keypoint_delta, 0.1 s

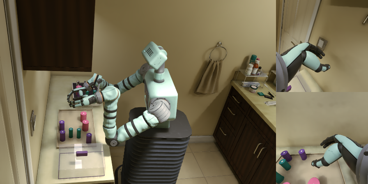R -271 1014 1393, -13 68 -72, -99 -1 17, 58, tips 12 4 104, 18 75 105, 3 75 105. L -221 801 1104, -92 33 21, 26 10 96, 31, tips 13 -17 104, 18 -61 105, 4 -61 105. Base. Camera 2013, 8 53 84, 99 -14 0

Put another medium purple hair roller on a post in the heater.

R478507454495497499504497498t500500500i500499500m500500500 L500500500499499496501500504t500500500i500500500m500500500 B500500500
